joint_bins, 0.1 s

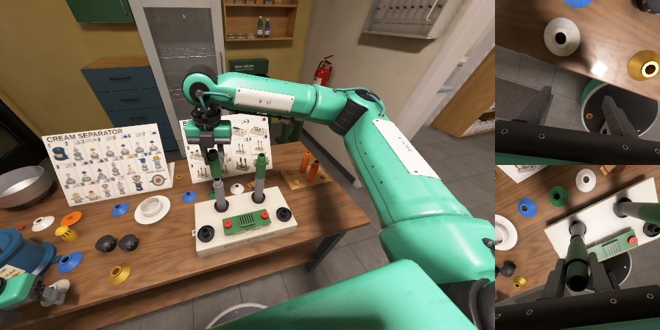R joints 98 22 -81 102 -80 100 -84, 522 -21 297, 0 0 -100, -26 -97 0, 32. L joints 106 101 -118 135 79 -83 45, 327 453 95, -1 0 -100, 17 -99 0, 74. Torso joints 550. Base. Head -15 42. Camera 134 -19 617, 72 -19 -67, -26 -97 0

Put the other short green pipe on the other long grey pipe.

128 128 128 128 128 128 128 56 128 128 128 128 128 128 128 172 128 128 128 128 128 128
